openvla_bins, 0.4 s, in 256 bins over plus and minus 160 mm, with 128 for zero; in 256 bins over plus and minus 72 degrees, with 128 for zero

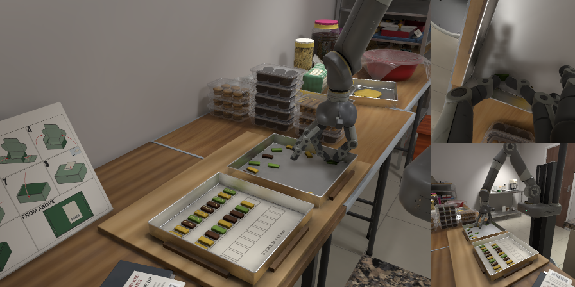R 346 34 1233, 2 90 43, -97 -8 21, 8, tips 0 -17 175, 30 107 170, 0 14 177, -30 107 171. Camera 608, -1 -90 -43

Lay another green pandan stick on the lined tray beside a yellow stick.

127 118 123 128 128 128 0 128 128 128 128 122 131 128 128 128 128 124 130
